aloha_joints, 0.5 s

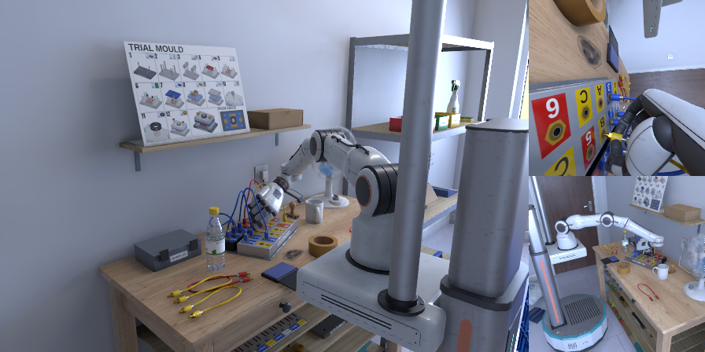R joints 34 77 44 -93 -123 31, 690 -182 62, 49 52 -70, -69 73 6, 0, tips 24 50 154, 26 79 156, 9 64 89, -15 60 80, -31 60 72. Torso joints 554. Base. Camera -325 842 641, 66 -71 -25, -74 -68 0
[0.586, 1.336, 0.767, -1.615, -2.141, 0.546, 0.00, 0.024, 0.050, 0.154, 0.026, 0.079, 0.156, 0.009, 0.064, 0.089, -0.015, 0.060, 0.080, -0.031, 0.060, 0.072, 0.554, 0.000, 0.000, 0.000]

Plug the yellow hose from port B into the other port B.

[0.599, 1.335, 0.785, -1.637, -2.124, 0.516, 0.00, 0.029, 0.080, 0.137, 0.033, 0.051, 0.137, 0.009, 0.064, 0.089, -0.015, 0.060, 0.080, -0.031, 0.059, 0.072, 0.554, 0.000, 0.000, 0.001]
